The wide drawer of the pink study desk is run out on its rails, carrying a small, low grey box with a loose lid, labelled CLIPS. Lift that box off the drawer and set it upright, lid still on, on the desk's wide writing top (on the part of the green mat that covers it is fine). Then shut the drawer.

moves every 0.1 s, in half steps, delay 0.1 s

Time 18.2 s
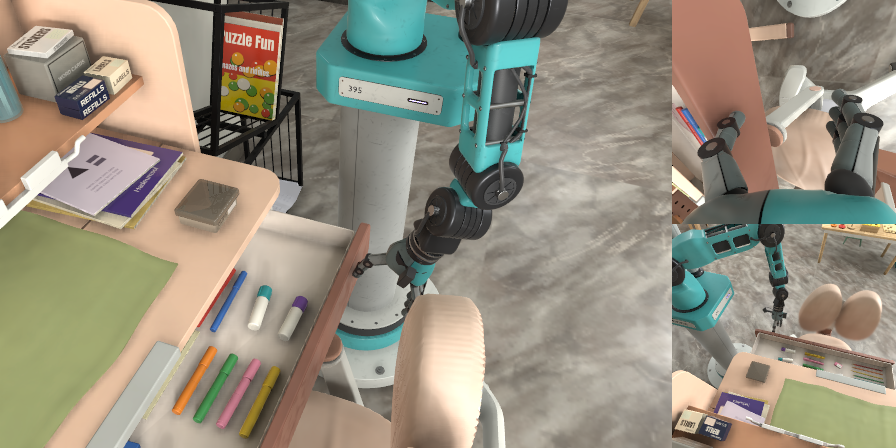C544 R520690403460591514586542470091t500449623i519554623m500554623r481554623

R421500528t500491498
R421500528t500490498
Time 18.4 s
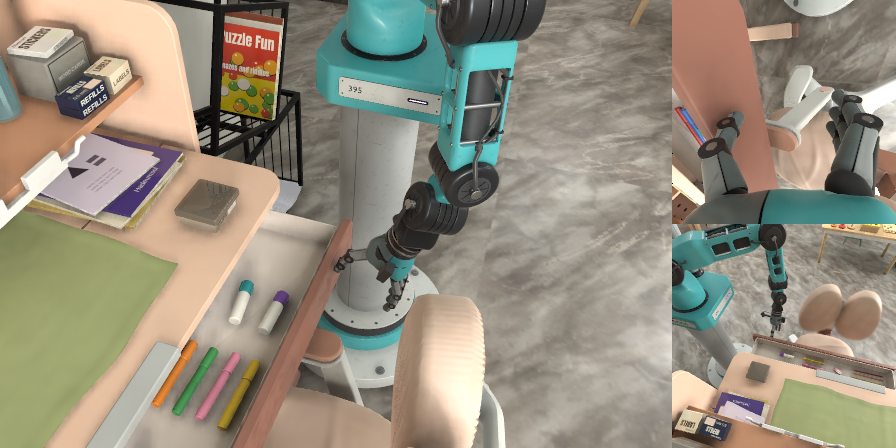C544 R511690406461591514586542470091t500448623i519554623m500554623r481554623

R421500528t500490497
R421500528t500489497
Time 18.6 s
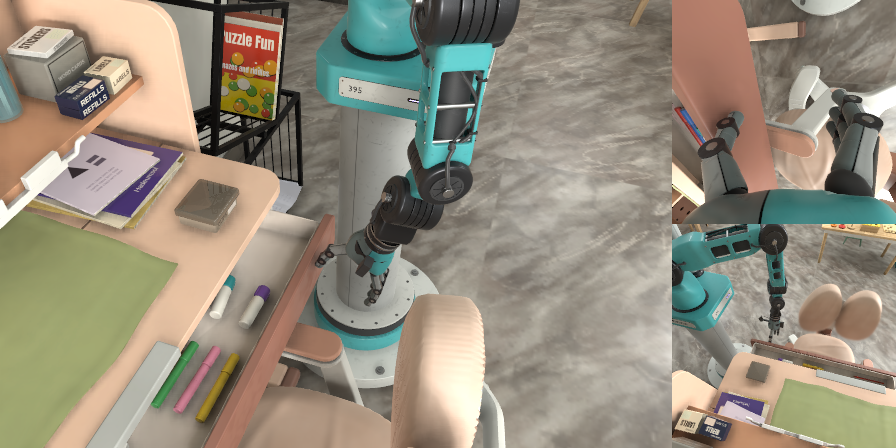C544 R503690408461591514586542470092t500448623i519554623m500554623r481554623

R425500527t500489497
R432500524t500488497
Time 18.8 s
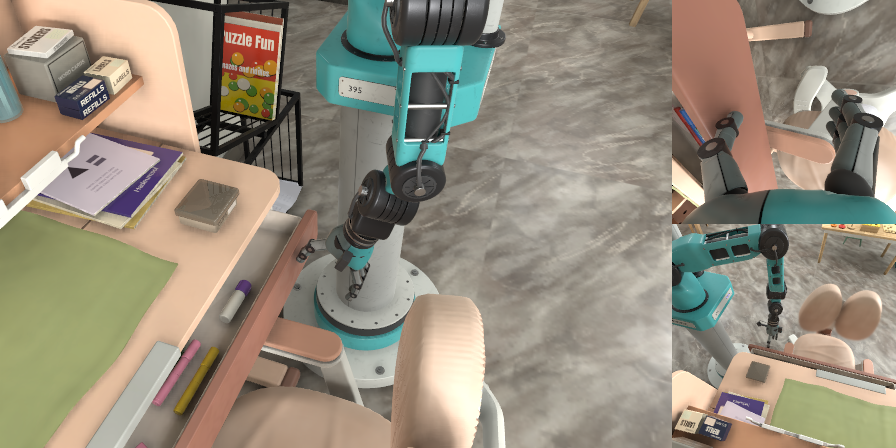C544 R496690411461591514586542470093t500447623i519554623m500554623r481554623

R440500522t500488497
R451500518t500489496
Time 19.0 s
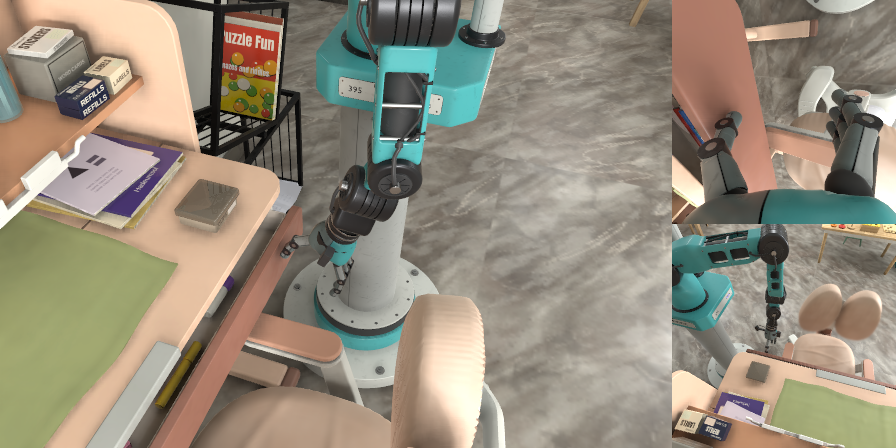C544 R489691413461591514586542470095t500445622i519554623m500554623r481554623

R464498513t500490496
R476498509
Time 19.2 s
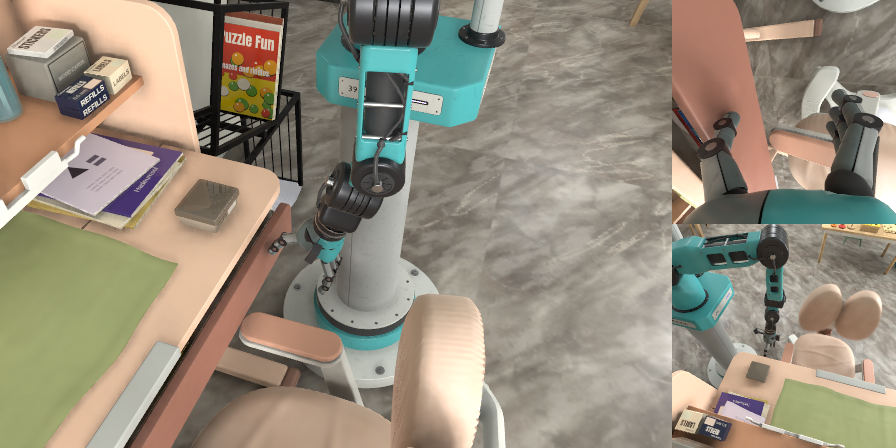C544 R486691414461591514586542470096t500444622i519554623m500554623r481554623

R483498506
R489500504
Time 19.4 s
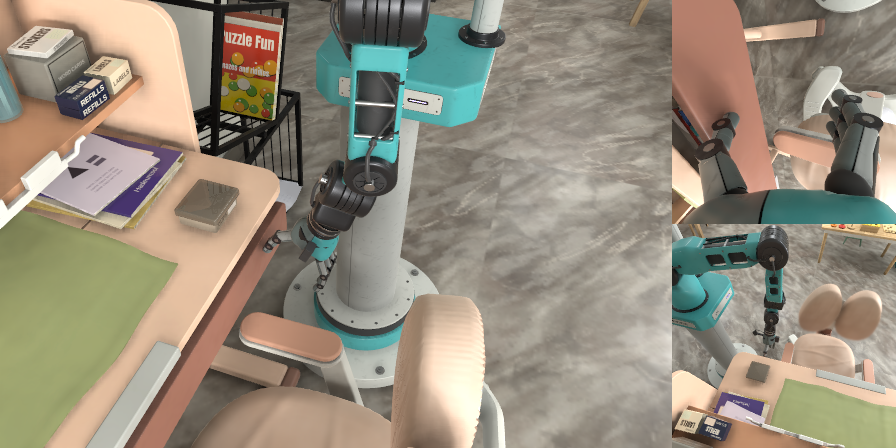C544 R484690415461591514586542470096t500443621i519554623m500554623r481554623

R492500503
R492500503
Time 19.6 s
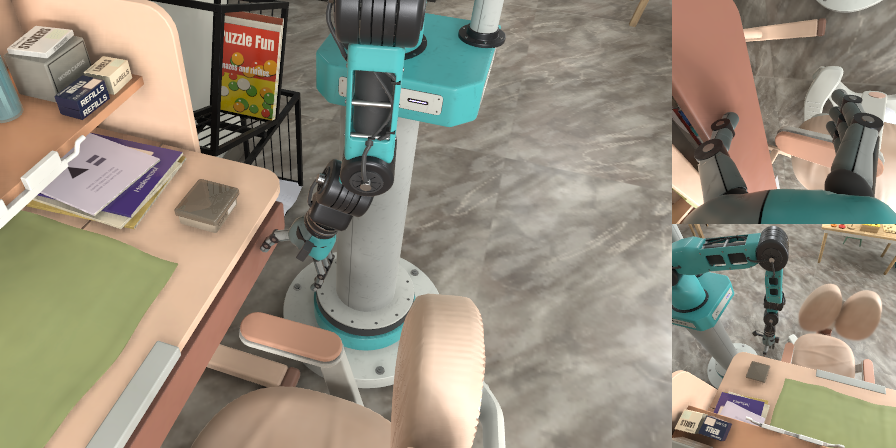C544 R484691415461591514586542470097t500443621i519554623m500554623r481554623

R491498503
R491498503t500493498
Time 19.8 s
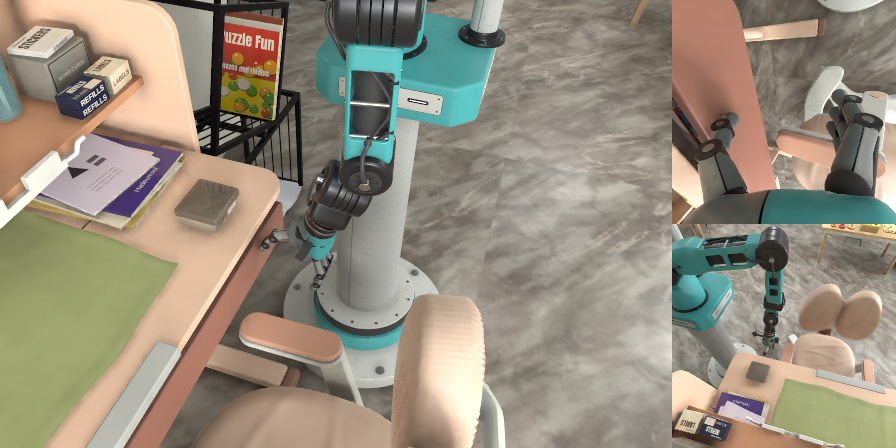C544 R483691416461591514586542470097t500443621i519554623m500554623r481554623

hold
hold
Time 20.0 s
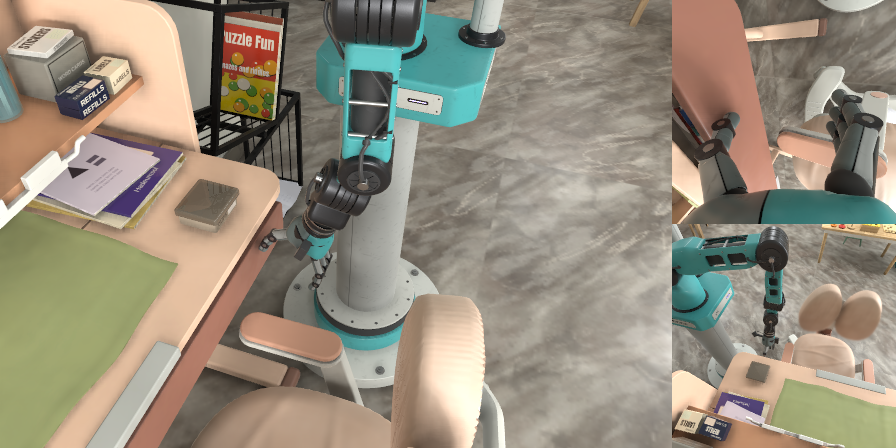C544 R483690416460591514586542470095t500445622i519554623m500554623r481554623

hold
R509498497
R526494491
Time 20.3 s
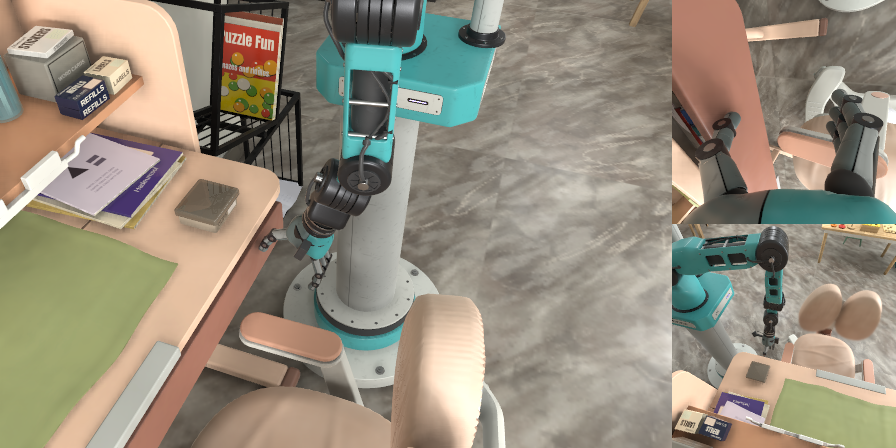C544 R483690416460591514585542470098t500442621i519554623m500554623r481554623

R545480484t500496499
R558464479t500504501
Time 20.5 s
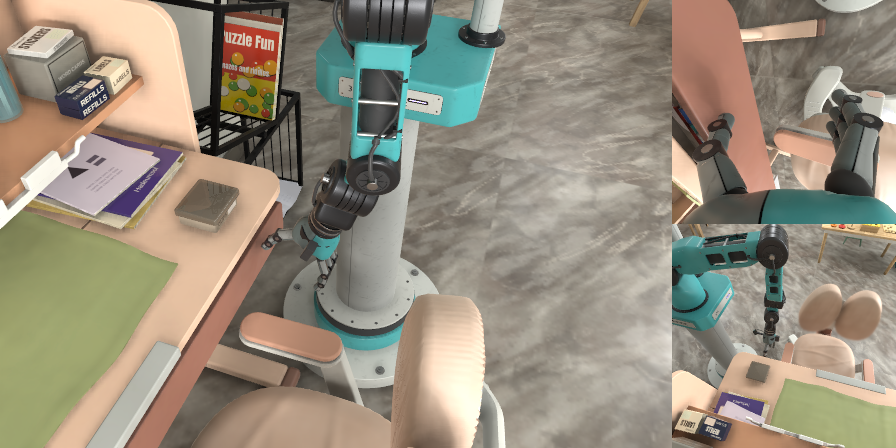C544 R486689414460591514585542470102t500438620i519554623m500554623r481554623

R553450481t500506502
R543442485t500506502
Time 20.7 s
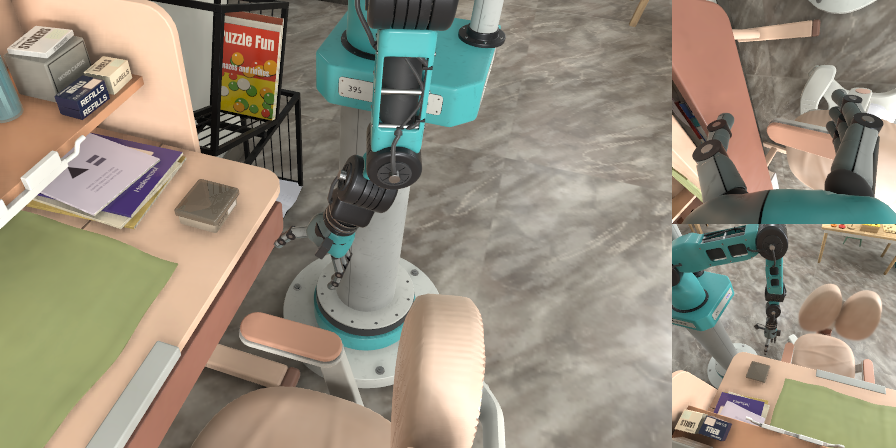C544 R494683412460591514586542470099t500440621i519554623m500554623r481554623

R528452490t500504501
R517470494
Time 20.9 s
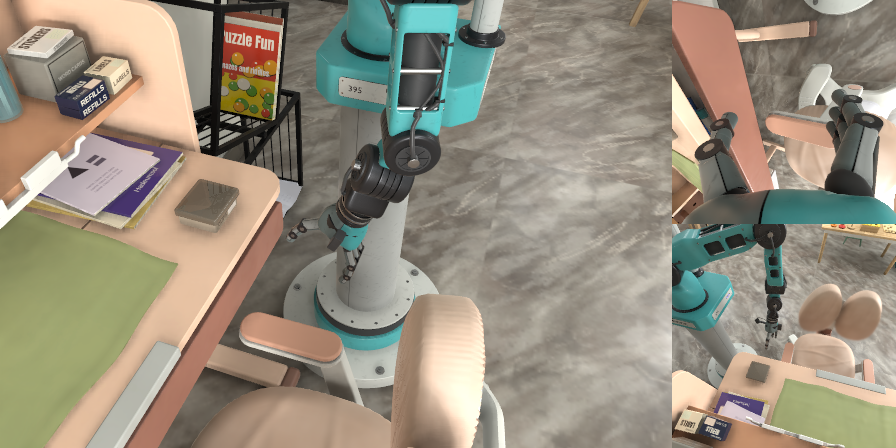C544 R498677410460591514586542470097t500443622i519554623m500554623r481554623

R508486497
R502496499
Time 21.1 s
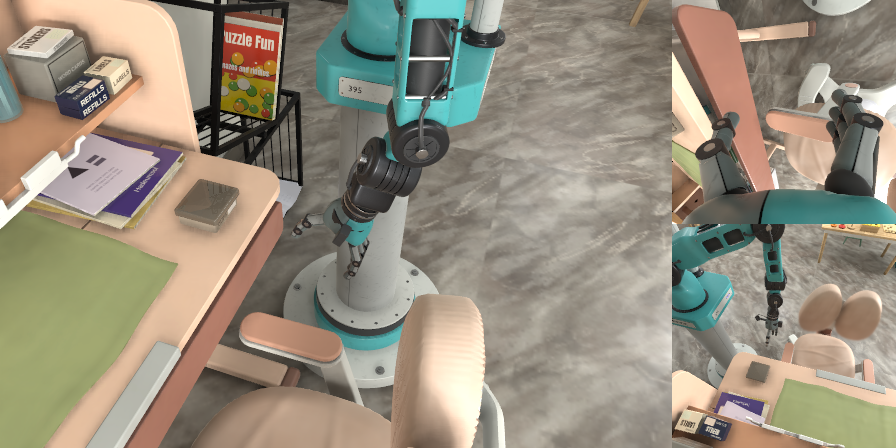C544 R498676410460591514586542470096t500444622i519554623m500554623r481554623

hold
R500500500
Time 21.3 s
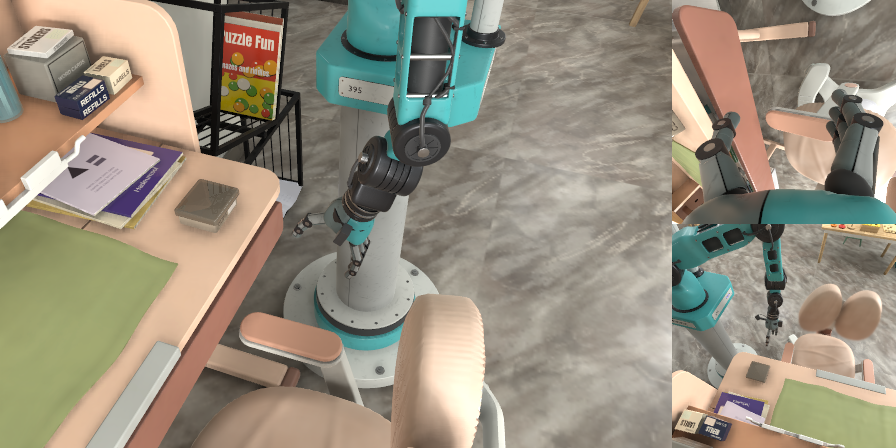C544 R498675410460591514586542470095t500444622i519554623m500554623r481554623

hold
hold
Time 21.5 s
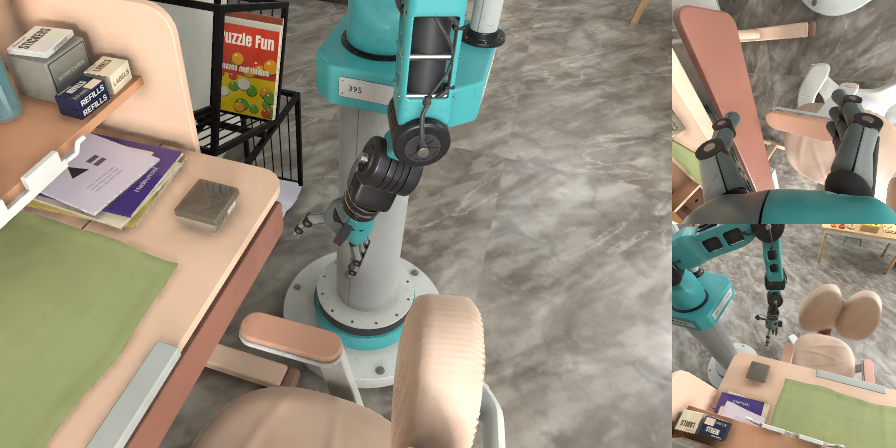C544 R498675410460591514586542470095t500444622i519554623m500554623r481554623

hold
hold
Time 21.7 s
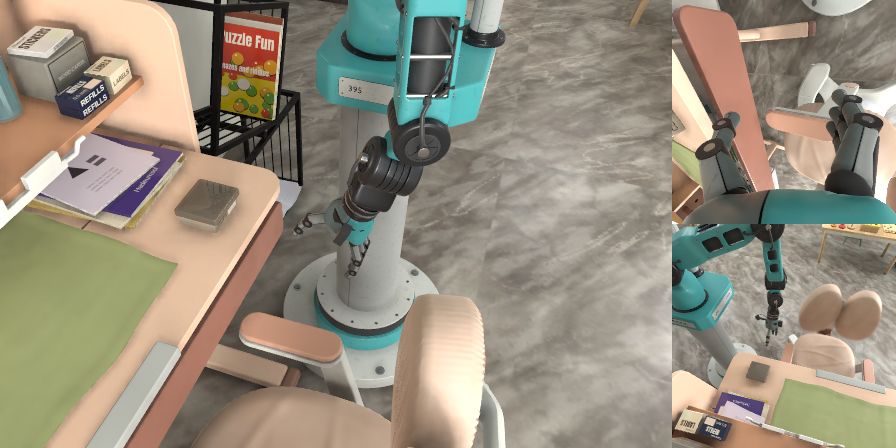C544 R499675410460591514586542470095t500444622i519554623m500554623r481554623

hold
hold
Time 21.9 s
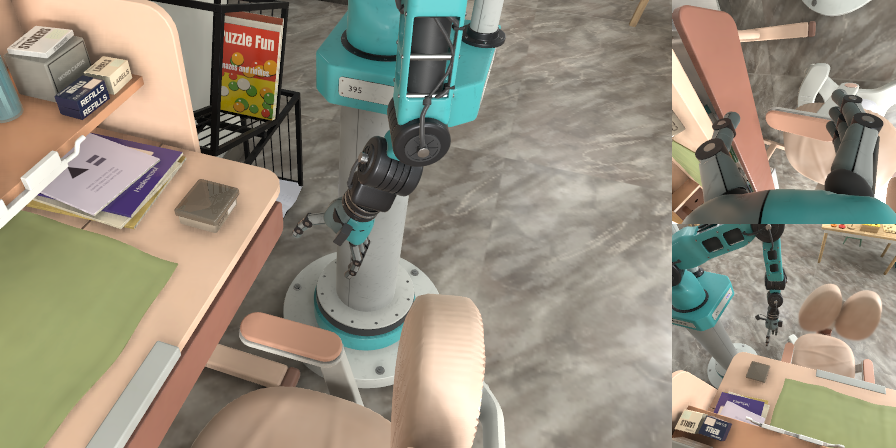C544 R498675410460591514586542470095t500444622i519554623m500554623r481554623

done
